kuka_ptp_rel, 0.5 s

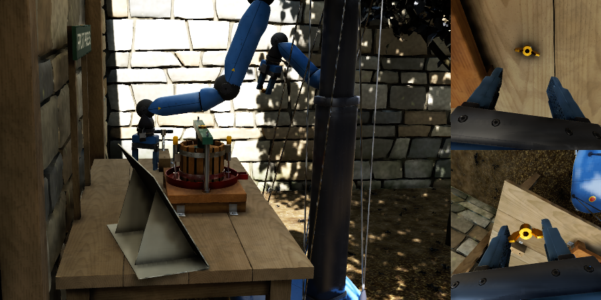R joints -20 -7 138 0 -114 -73, 384 -107 353, 28 10 -96, -96 -4 -28, 49. L joints 45 12 68 0 -79 -95, 384 514 90, 2 1 -100, 77 64 2, 70. Torso joints 787. Base. Camera -1497 1687 642, 75 -63 -21, -64 -77 2

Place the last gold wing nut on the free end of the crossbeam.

R: GRIP(39.0)
L: PTP_REL {A1 2.66, A2 3.07, A3 -8.32, A4 -1.26, A5 4.05, A6 -4.34}
